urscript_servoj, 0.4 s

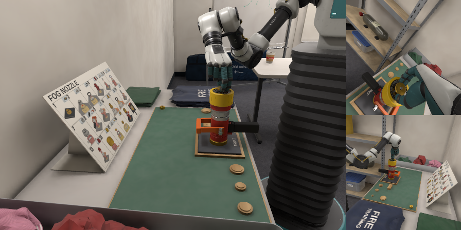R joints 31 22 98 50 -97 -31, 535 -268 245, 1 4 -100, 70 71 4, 31, tips 16 22 125, 24 68 126, 6 68 126, -10 43 56, -22 42 51. Torso joints 447. Base. Camera 1241 59 490, -72 -55 -42, -60 80 -2
servoj([0.5420, 0.3911, 1.7080, 0.8758, -1.6880, -0.5440])
rq_move(174)
set_thumb([0.016, 0.022, 0.125])
set_index([0.024, 0.068, 0.126])
set_middle([0.006, 0.068, 0.126])
set_ring([-0.010, 0.043, 0.056])
set_little([-0.022, 0.042, 0.051])
set_torso([0.447])
set_base([0.000, 0.000, 0.0000])

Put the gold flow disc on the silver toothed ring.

rq_move(132)
set_thumb([0.016, 0.016, 0.125])
set_index([0.024, 0.077, 0.126])
set_middle([0.006, 0.077, 0.125])
set_ring([-0.010, 0.041, 0.060])
set_little([-0.022, 0.040, 0.054])
